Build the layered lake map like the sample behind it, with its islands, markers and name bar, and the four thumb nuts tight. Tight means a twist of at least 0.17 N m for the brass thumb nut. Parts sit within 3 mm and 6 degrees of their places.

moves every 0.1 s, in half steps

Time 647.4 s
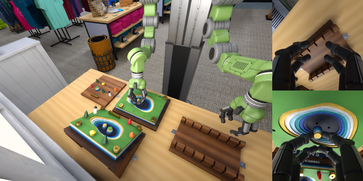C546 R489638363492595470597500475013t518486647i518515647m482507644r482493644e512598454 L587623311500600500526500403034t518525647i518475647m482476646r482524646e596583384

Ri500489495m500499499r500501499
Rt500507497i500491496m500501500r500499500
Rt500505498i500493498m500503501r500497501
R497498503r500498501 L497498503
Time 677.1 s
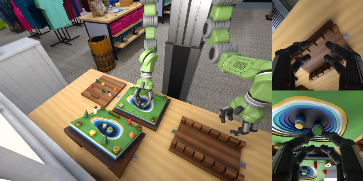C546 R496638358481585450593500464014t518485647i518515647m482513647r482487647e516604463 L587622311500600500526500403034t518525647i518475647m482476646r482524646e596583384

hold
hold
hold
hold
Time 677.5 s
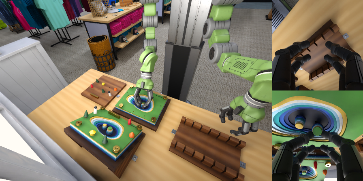C546 R496638358481585450593500464014t518485647i518515647m482513647r482487647e516604463 L587622311500600500526500403034t518525647i518475647m482476646r482524646e596583384

hold
hold
hold
hold
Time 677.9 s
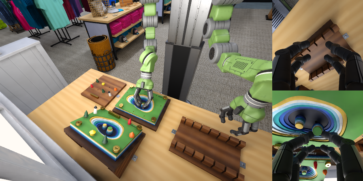C546 R496638358481585450593500464014t518485647i518515647m482513647r482487647e516604463 L587622311500600500526500403034t518525647i518475647m482476646r482524646e596583384

hold
hold
hold
hold
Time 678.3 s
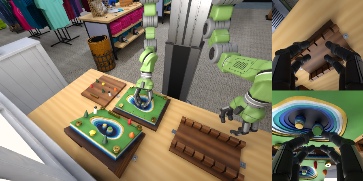C546 R496638358481585450593500464014t518485647i518515647m482513647r482487647e516604463 L587622311500600500526500403034t518525647i518475647m482476646r482524646e596583384

hold
hold
Rt500498500i500501500m500503500r500497500
Rt500493500i500507500m500509500r500491500
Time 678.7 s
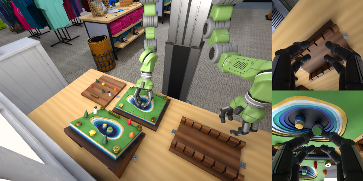C546 R496638358481585451593500464016t518484647i518516647m482514647r482485647e516604463 L587622311500600500526500403034t518525647i518475647m482476646r482524646e596583384

Rt500491500i500508500m500510500r500490500
Ri500507500
hold
hold
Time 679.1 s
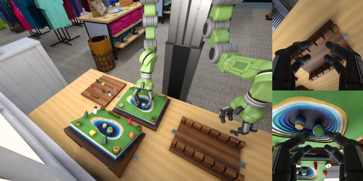C546 R496639358481585451593500464031t518476647i518524647m482523647r482477647e516604463 L587622311500600500526500403034t518525647i518475647m482476646r482524646e596583384

hold
hold
hold
R501498502
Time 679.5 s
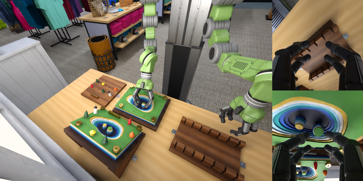C546 R496638358481585451593500464032t518476647i518524647m482524647r482476647e516604463 L587622311500600500526500403034t518525647i518475647m482476646r482524646e596583384

hold
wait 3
R500500504498500501500
R501504506495500502500
R501506508492500501500
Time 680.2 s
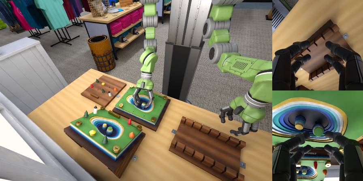C546 R496639358480584449593500463032t518476647i518524647m482524647r482476647e516605464 L587623311500600500526500403034t518525647i518475647m482476646r482524646e596583384

R501506508492500501500
R501504506493500503500
R502504504
hold
